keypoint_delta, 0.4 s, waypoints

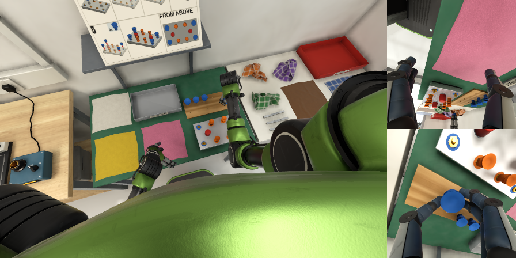R 197 822 507, -6 99 -9, -63 -10 -77, 26, tips 0 -22 144, 12 22 146, -12 20 146. L -149 848 182, 28 94 20, -58 0 82, 126, tips 0 75 145, 12 -74 147, -12 -74 147. Base. Head -15 69. Camera 1730, 0 93 36, 100 0 0

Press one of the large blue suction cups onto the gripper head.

R548502447491497483496500523t500527488i500476491m500477490 L500500500 B500500500
